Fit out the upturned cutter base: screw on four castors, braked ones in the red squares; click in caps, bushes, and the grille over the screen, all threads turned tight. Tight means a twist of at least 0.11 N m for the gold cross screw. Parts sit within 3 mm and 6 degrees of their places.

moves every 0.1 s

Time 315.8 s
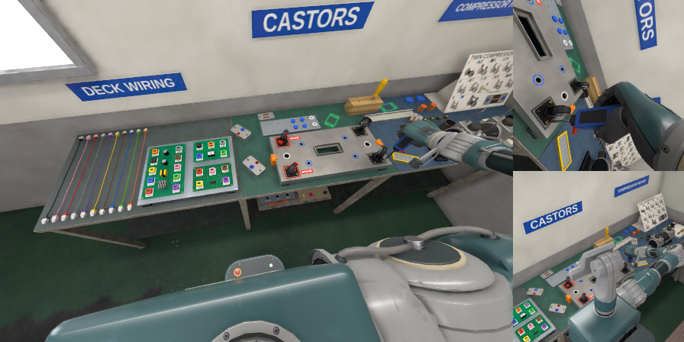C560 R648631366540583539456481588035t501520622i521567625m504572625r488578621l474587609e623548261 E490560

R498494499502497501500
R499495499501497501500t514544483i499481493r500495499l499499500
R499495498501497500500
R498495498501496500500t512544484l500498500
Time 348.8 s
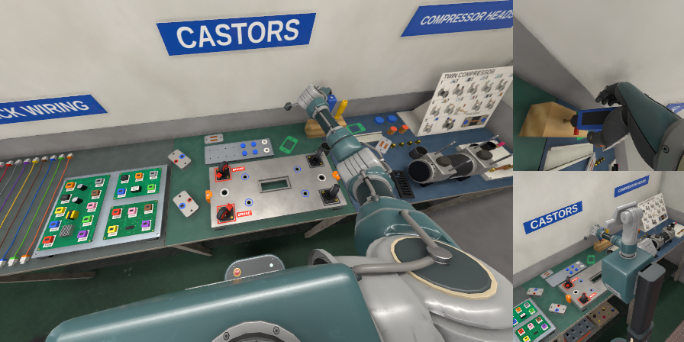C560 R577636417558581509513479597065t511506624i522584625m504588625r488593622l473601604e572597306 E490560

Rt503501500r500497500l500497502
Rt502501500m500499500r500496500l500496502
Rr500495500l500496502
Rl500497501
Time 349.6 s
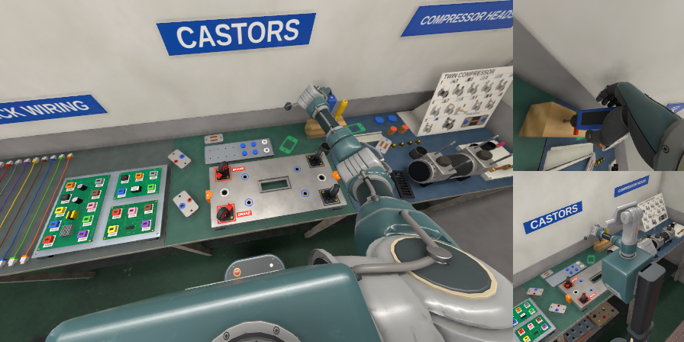C560 R577635417558581509513479597064t514507624i521586625m504587625r488587621l472592608e573597306 E490560

R501492498
R502487498l500499500
R502480498l499500500
R502474498l499503499e499488509
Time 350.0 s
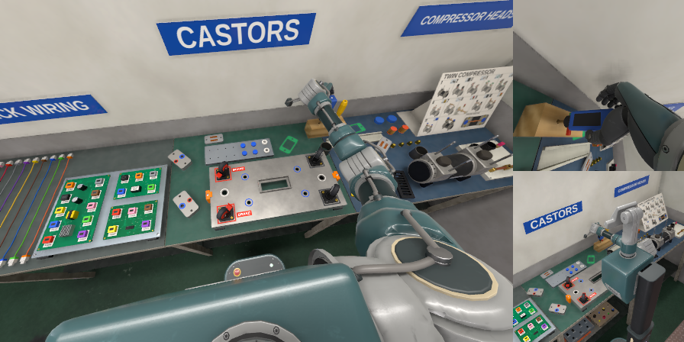C560 R577630417558581509513479597064t515507624i521586625m504587625r488587621l473586610e574596306 E490560

R501472498
R501474498
R501480498
R502486499
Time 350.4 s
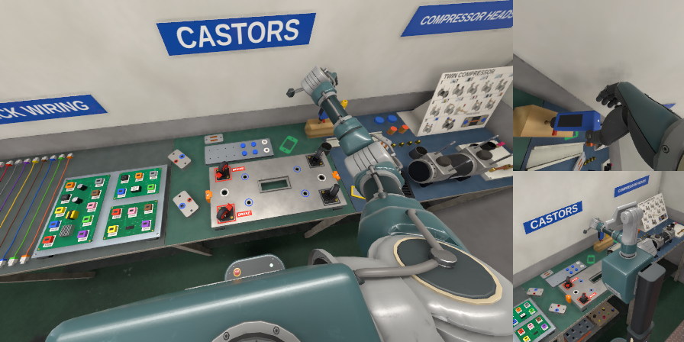C560 R577620417558581510513479597064t515507624i521586625m504587625r488587621l473586610e576593308 E490560

R502493499
hold
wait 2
Rt500499501i499502501m500499500
Rt500495501i498506501m500489498r500493499l499501500
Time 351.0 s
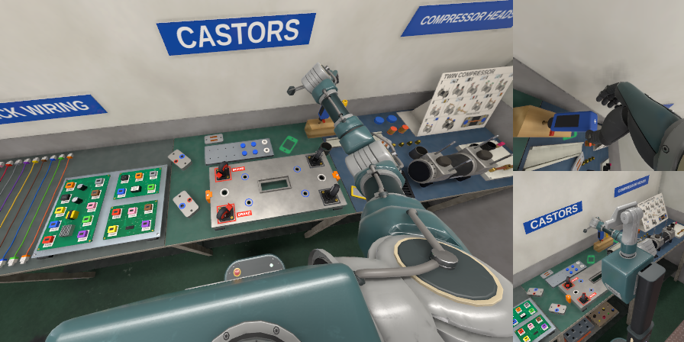C560 R577618417558581509513479597065t514507624i521587625m504586625r488587621l473586610e576592308 E490560

Rt500489500i496512500m501467480r500476491l501485500
R501500498t501485499i496515498m502461461r501458469l505459486
Rt501486498i496512498m502473459r502463455l506454461
Rr502481458l503475453
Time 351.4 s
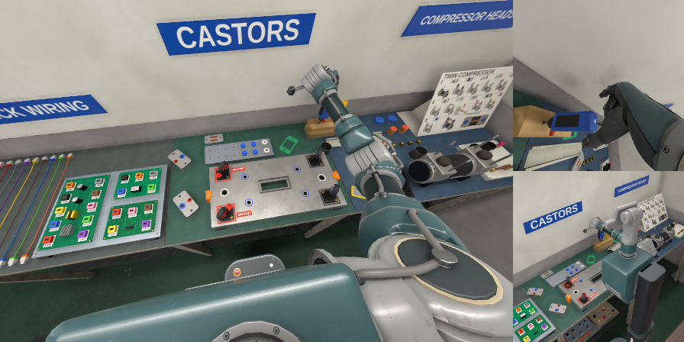C560 R577618417558581509513479597068t515491624i516604624m506545588r489544590l479543594e576592308 E490560

Rr501496481l500495468
Rm500500494l500501489
Rr500500498l501500498
Rl501500498
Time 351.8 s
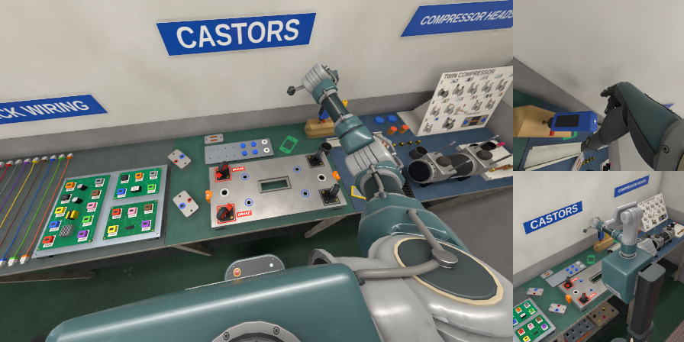C560 R577618417558581509513479597072t515488623i515605624m506544575r490540569l479538562e576592308 E490560

hold
R499501497t500511502i500495502r500500497l500501498
R494501494500498502500t500516502i500490502
R486503490499495503500t500515498i500489501
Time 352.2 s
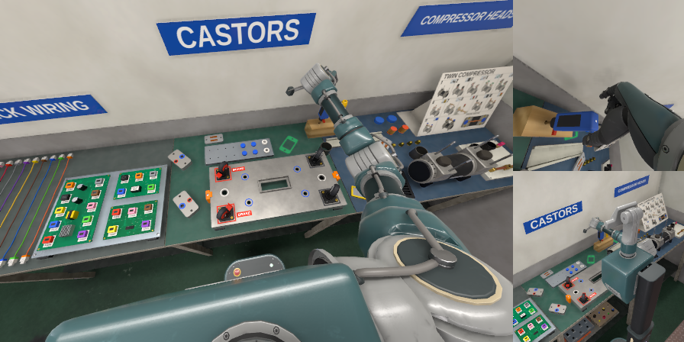C560 R575618416557582510512479597055t515500625i515597626m506544575r490540566l479539560e577593307 E490560

R478505486499492505500t500511492i500488496
R469510483498489507500t500511486i500490492
R463516479497487509500t500510486i500489485
R460521478496485509500t501511490i501489486
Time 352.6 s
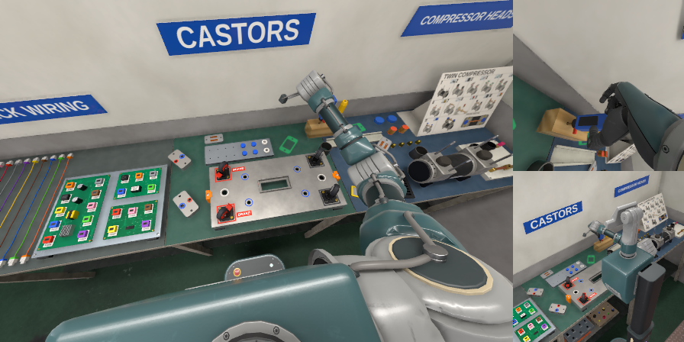C560 R561623409546587516498483599032t516515610i515581613m506544575r490540566l479539560e579597303 E490560

R459525478496485509500t500505495i501490491
R460528478496485510500t501505498i501497497e497512492
R460528479496485510500i500497499
R461528479496484509500t500503499i500496499m500500499l500500499
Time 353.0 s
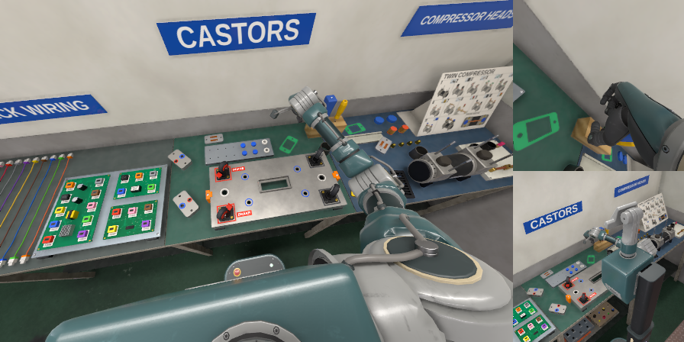C560 R544634401531593519478487597023t517521606i516574608m506544575r490540566l479539560e581603297 E490560

R459528479495484509500t500499500i500498500l501500500
R460529479494485509500t500501499i501497499l501500500
R461529480494485509500t500508498i501492497m500500498r500501498l500501498
R461530480494485508500t500501500i500499500m500500501r500501500l499500500
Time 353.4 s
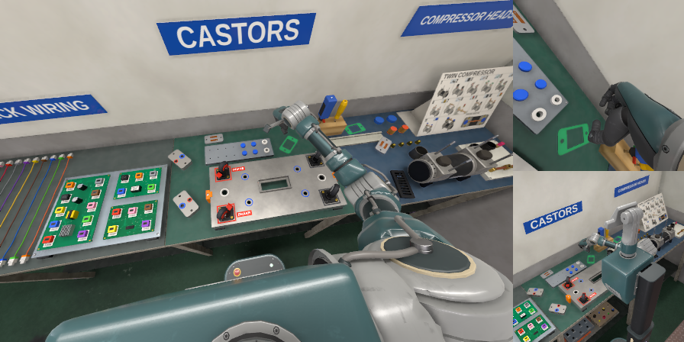C560 R526645393516597517459491591015t516526605i518567606m506544573r490540565l479539558e579607294 E490560

R461531480493484508500t500498501i499503502m500500501r500500501l500500501
R462531481493484507500i499505502
R462531482493485507500
R464530483493486506500
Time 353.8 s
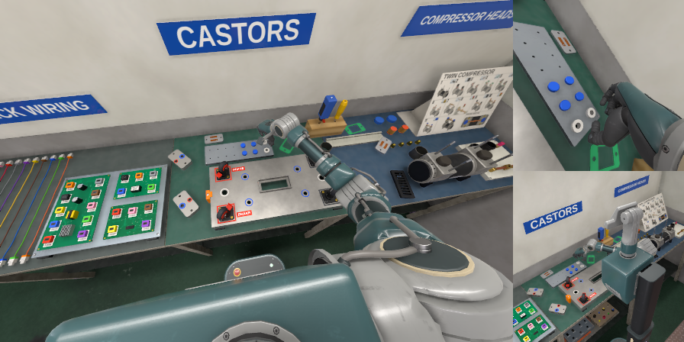C560 R509658385504600509440495580021t516522606i517572608m506544574r490540566l479539560e574610293 E490560

R469528484493487505500
R476522488495489504500
R483516491496493503500
R491509494498496502500
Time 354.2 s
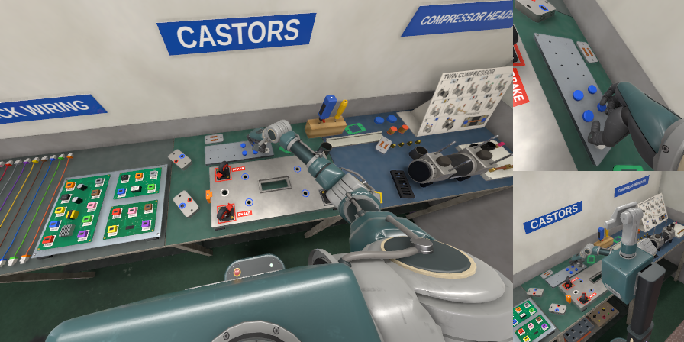C560 R499667381498600502430497572021t516522606i517572608m506544574r490540566l479539560e569612295 E490560

R497504496
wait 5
R501500499
hold
hold
R501503499
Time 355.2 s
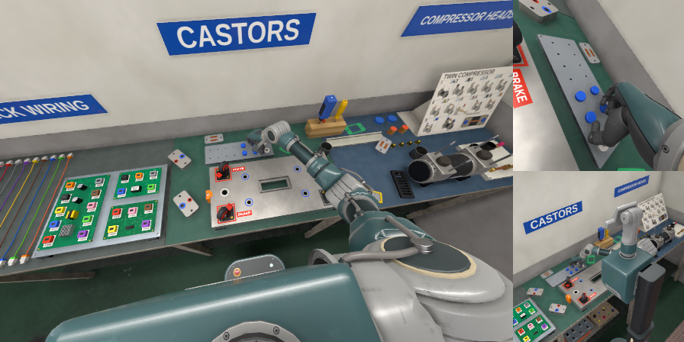C560 R499667380498600502430497571021t516522606i517572608m506544574r490540566l479539560e568612295 E490560

R502507499
R502511498
R502514497
R501515497
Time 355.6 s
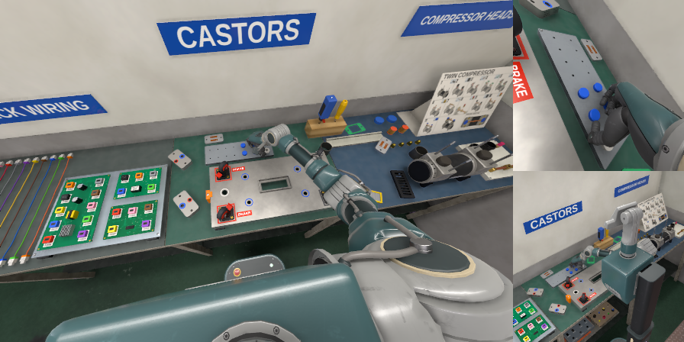C560 R499672380498600502430497571021t516522606i517572608m506544574r490540566l479539560e567613294 E490560

R501513498
R502509499
R502504499
R502502499
hold
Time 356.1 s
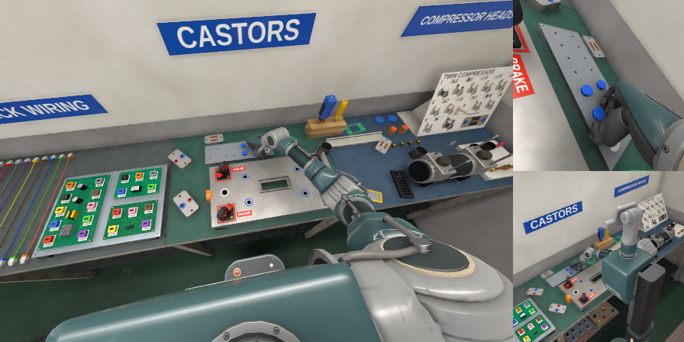C560 R499675380498600502430497571021t517522606i517572608m506544574r490540566l479539560e566614294 E490560

hold
Rt501505500i501495500
hold
Ri500495500
Ri500495500
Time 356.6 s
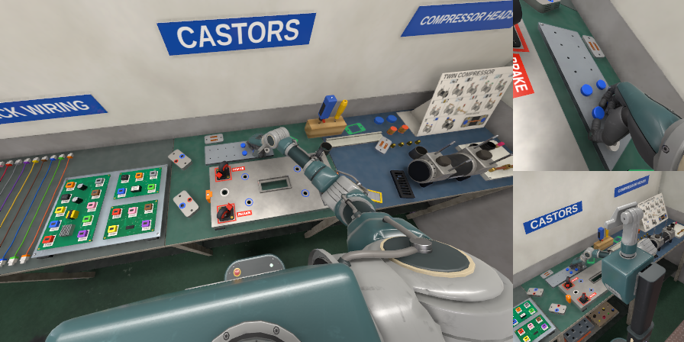C560 R499675380498600502430497571015t517526606i517567607m506544574r490540566l479539560e566613294 E490560

hold
Rt500502501
Rt499500500i500499499m500500499r500500499l500500499
Rm500500497r500500497l500500498
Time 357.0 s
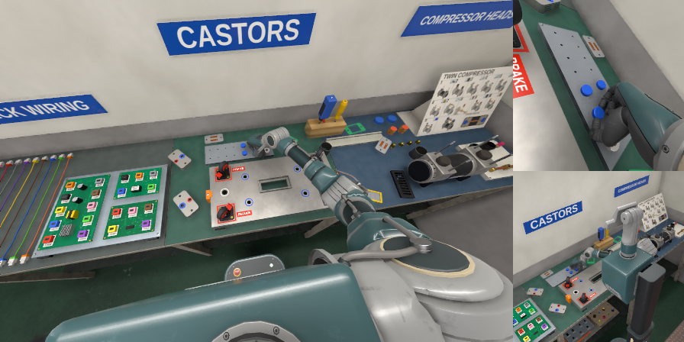C560 R499675380498600502430497571013t517527606i518565607m506544573r490540566l479539559e566613294 E490560

Rt500501499i500497499l500500497
Rt500502500m500500497r500500497
Rm500500497l501501498
Rr500501498
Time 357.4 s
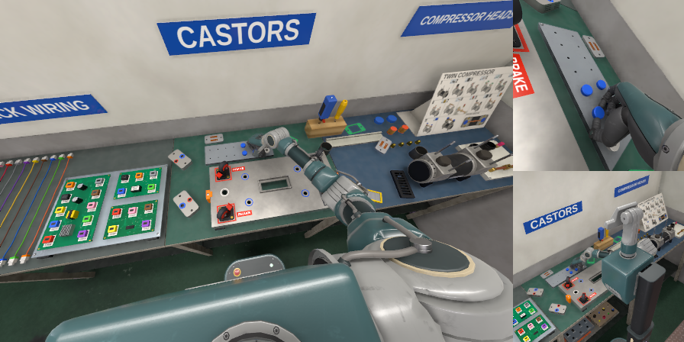C560 R499675380498600502430497571011t517528606i518564607m506544569r490540562l479540556e566614294 E490560

Rr500501498l500501499
R501501499l500500499
hold
R501500499
R501499499
R501497499
R501495499
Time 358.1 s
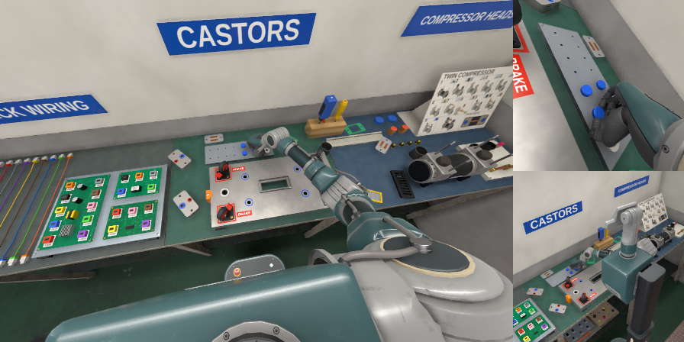C560 R499675380498600502430497571011t517528606i518565608m506544569r490541561l479540555e566613294 E490560

R502491499
R503486497
R506480493
R511475488500501500500
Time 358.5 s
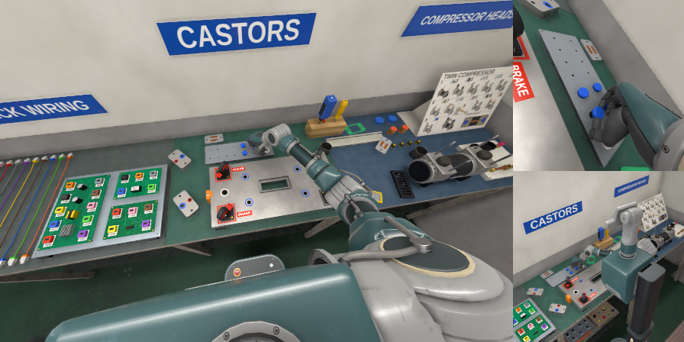C560 R500669379498600502430497571011t517528606i518565608m506544569r490541561l479540555e569613294 E490560

R517472482
R523471475500501501500
R528475469499501501500
R531481466499502500500
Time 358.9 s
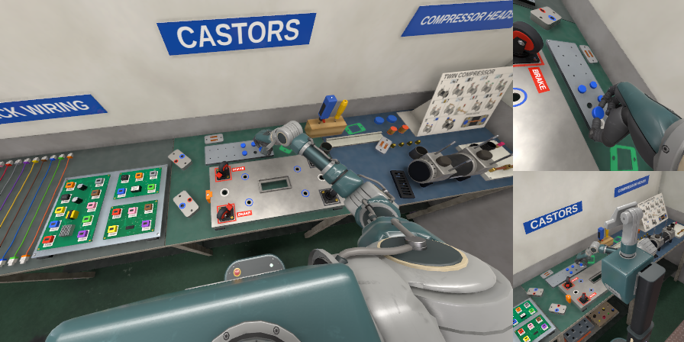C560 R507659372497600503431496572011t517528606i518565608m506544569r490541561l479540555e582611287 E490560

R534489463e535490478
R536496461500502500500e536488474
R537500460
R537502459
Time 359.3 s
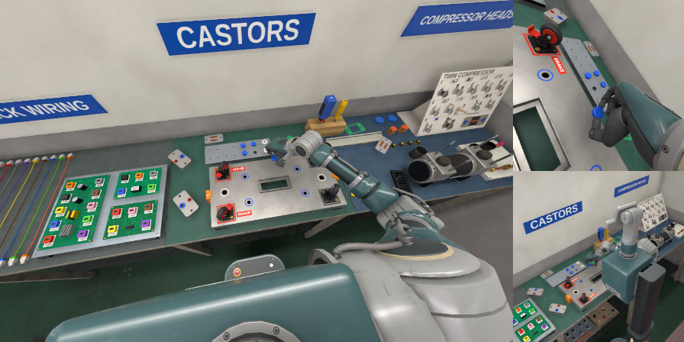C560 R522655356498600503433497574011t517528606i518565608m506544569r490541561l479540555e599605275 E490560

R538501460499501500500
R538501460499502500500
R537502460500502500500
R537505460500502500500
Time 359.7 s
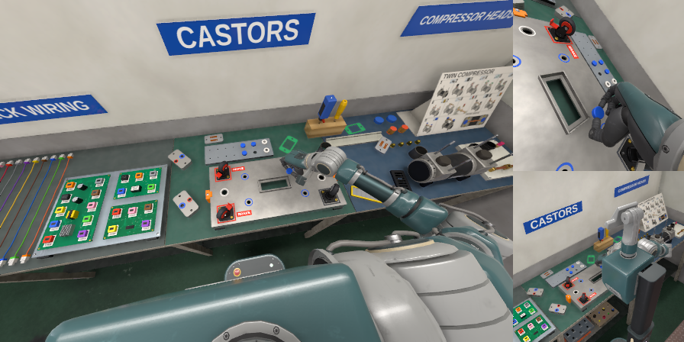C560 R536655342498600503434497575011t517528606i518565608m506544569r490541561l479540555e614593262 E490560

R535509462
R532514466
R526517472500501500500
R519518479
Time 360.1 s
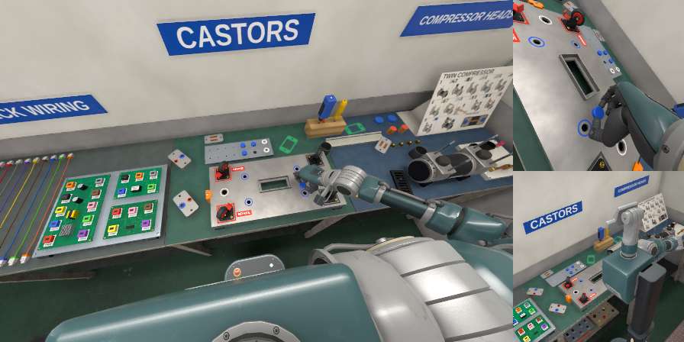C560 R550660327498600503436496576011t517528606i518565608m506544569r490541561l479540555e622578254 E490560

R512515486499501500500
R507510493
R503505497
hold
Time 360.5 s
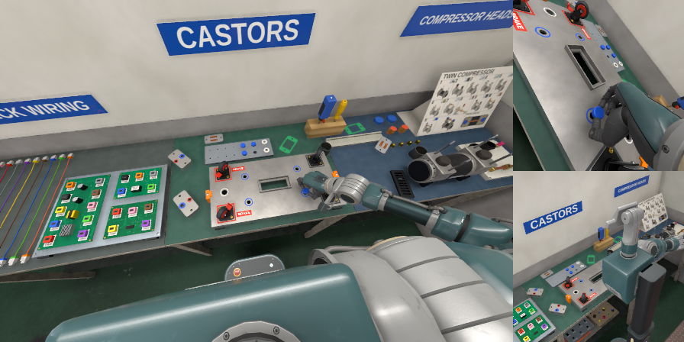C560 R553664324498600502436497577011t517528606i518565608m506544569r490541561l479540555e623577252 E490560

R501501498
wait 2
R502502498
R502503498501500500500
R502504498
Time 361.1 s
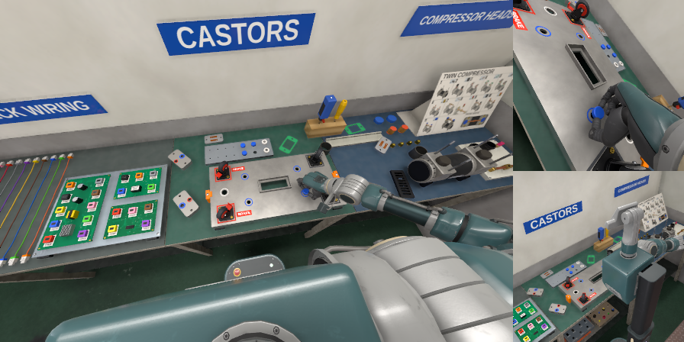C560 R553665323498600502436497577011t517528606i518565608m506544569r490541561l479540555e623578252 E490560

R502505498
R502506498
R501505499
R501503499
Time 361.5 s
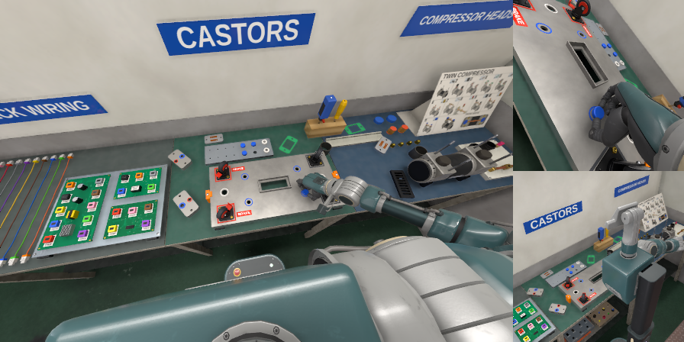C560 R553666323498600503436497577011t517528606i518565608m506544569r490541561l479540555e622580251 E490560

hold
hold
Ri500499500
Rt499500500i500499500
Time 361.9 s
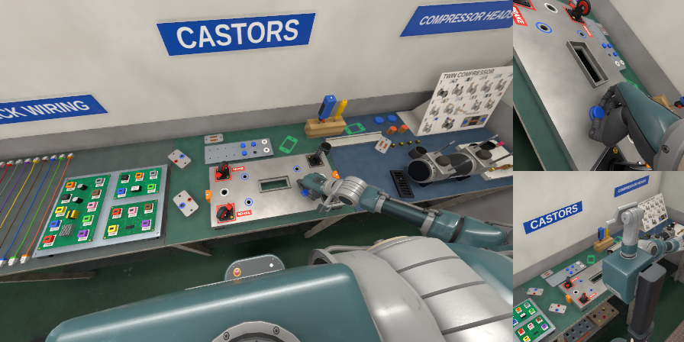C560 R553667324498600503436497577012t517528606i518565608m506544569r490541561l479540555e622580251 E490560

Rt500499500i500501500
Rt500498500i500502500
Rt500497500i500503500
hold
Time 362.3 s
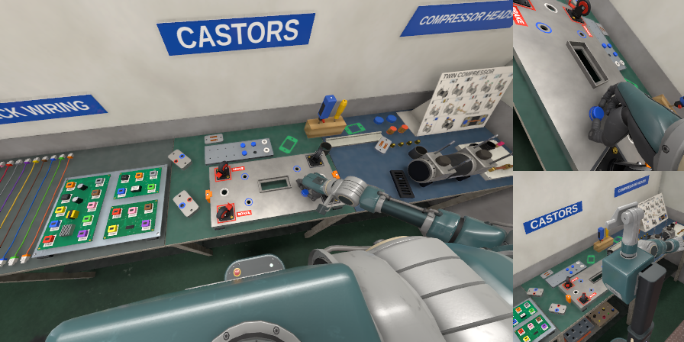C560 R553667324498600503436497577015t517525606i517567608m506544569r490541561l479540555e622580251 E490560

hold
Rt500501500i500501500m500500503r500500502l500500502
Rt500501500m500500504r500499503
Rm500500504r500499504
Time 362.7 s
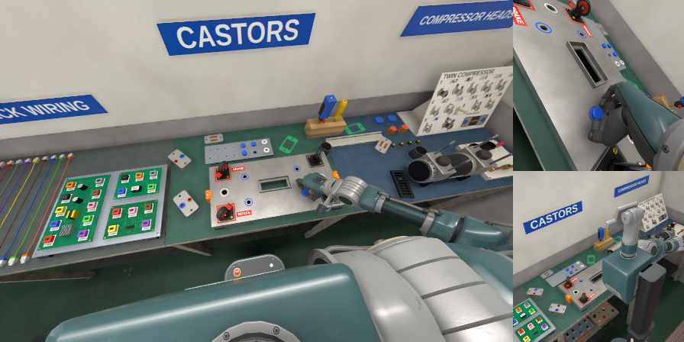C560 R553667324498600503436497577016t517525606i517568608m506543572r490540563l478540557e622580251 E490560

R502499498r500500502l500500502
R501496498499500500500m500500502r500500502
R501493499499500499500
R501491499498500498500
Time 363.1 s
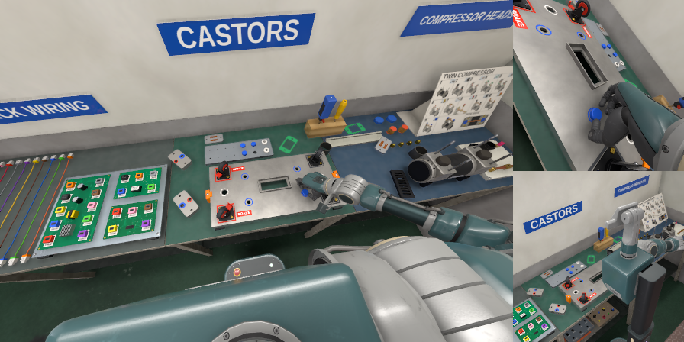C560 R553665323499600502436498577016t517525606i517569608m506543574r490540566l478540558e622579252 E490560

R501492499l500499501
hold
hold
Rl501500501
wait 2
R502501498t500503500i500497500
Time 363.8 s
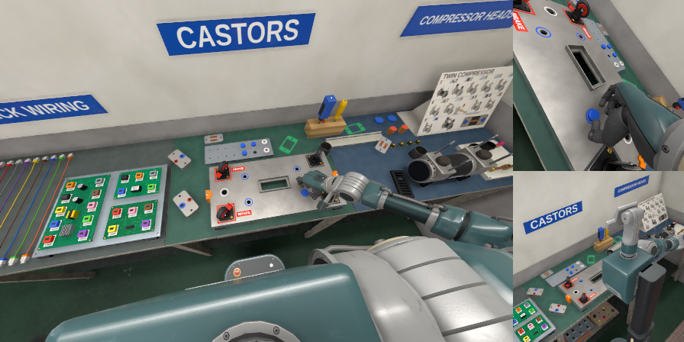C560 R553663324500600501436500577016t517525606i517569608m506543574r490540566l479539560e623577253 E490560

R502502499t500505500i500494500
R502503499
Ri500494500
R502502498t500502500i501494500
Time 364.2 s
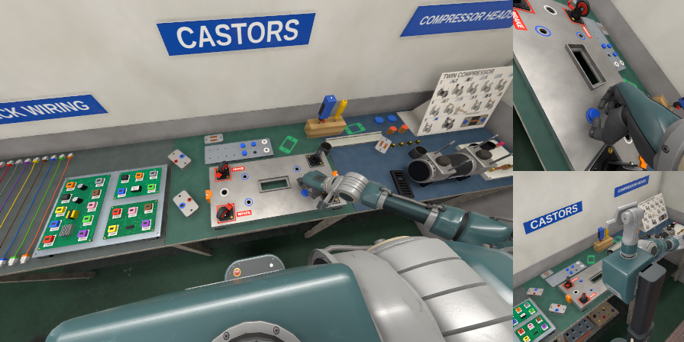C560 R553664324500600501436500577008t517530606i518563608m506543574r490540566l479539560e623578253 E490560

R502502498t500502500i501494499
R501503498t500503500i501494499
R501502498t500503500i500495500
Rt500504500i500495500
